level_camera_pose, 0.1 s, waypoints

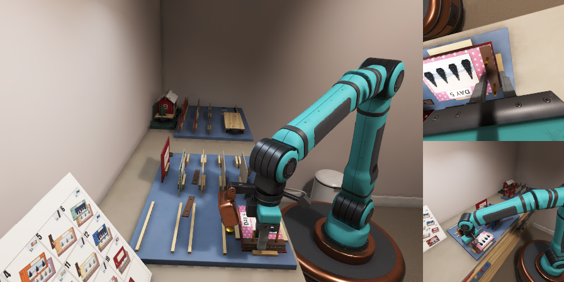R 148 482 527, 0 100 0, 1 0 -100, 29. Base. Camera 532, 2 38 92, 100 -5 0
R537620382500600500501500400029 B500500500

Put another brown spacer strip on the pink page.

R537621382499600500501500400028
